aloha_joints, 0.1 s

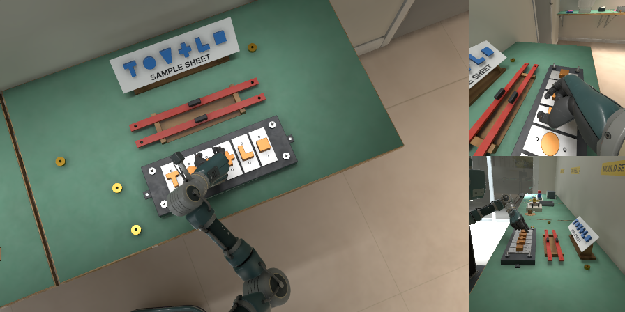R joints 35 39 -34 110 4 -94 117, 619 -244 95, 60 18 -78, 29 -96 0, 20, tips 15 22 124, 15 70 126, 7 45 64, -10 42 57, -22 41 52. Torso joints 660. Base. Camera 213 -291 1485, 27 -2 -96, -7 -100 0
[0.604, 0.681, -0.598, 1.918, 0.074, -1.638, 2.037, 0.21, 0.015, 0.022, 0.124, 0.015, 0.070, 0.126, 0.007, 0.045, 0.064, -0.010, 0.042, 0.057, -0.022, 0.041, 0.052, 0.660, 0.000, 0.000, 0.000]

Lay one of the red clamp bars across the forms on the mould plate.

[0.762, 0.576, -0.643, 1.681, 0.081, -1.569, 1.974, 0.41, 0.015, 0.008, 0.124, 0.015, 0.084, 0.126, 0.007, 0.043, 0.071, -0.010, 0.041, 0.061, -0.022, 0.040, 0.056, 0.660, 0.000, 0.000, 0.000]
